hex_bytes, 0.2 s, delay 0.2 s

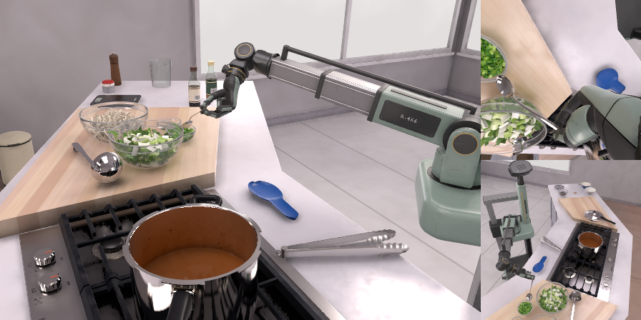R -107 424 1323, -81 15 -57, 36 89 -28, 0, tips 15 43 124, 22 55 126, 5 52 124, -10 44 56. Camera 637, 1 41 91, 100 -1 0

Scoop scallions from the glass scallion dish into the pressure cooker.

88477B7FB839810933FFF800800800800800800800800800800800800
